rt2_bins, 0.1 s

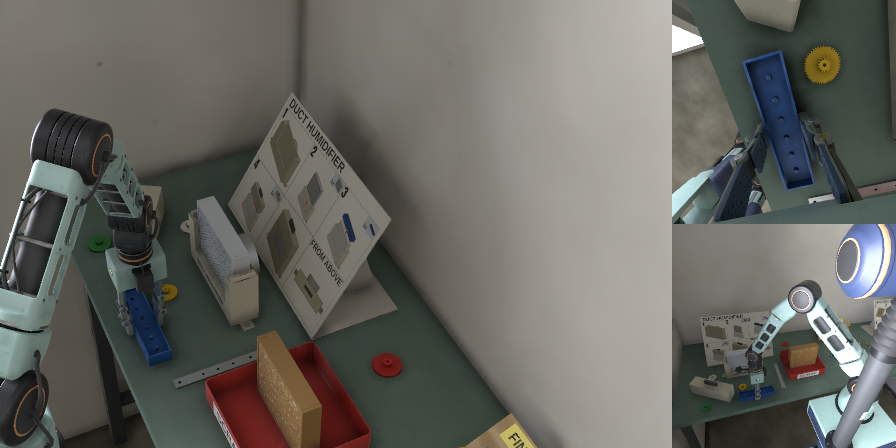R 328 341 25, 0 0 -100, 100 0 0, 44. Base. Camera 20 -939 1507, 35 63 -69, 89 -45 5

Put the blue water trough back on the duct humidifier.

0 128 128 128 128 128 128 191 128 128 128
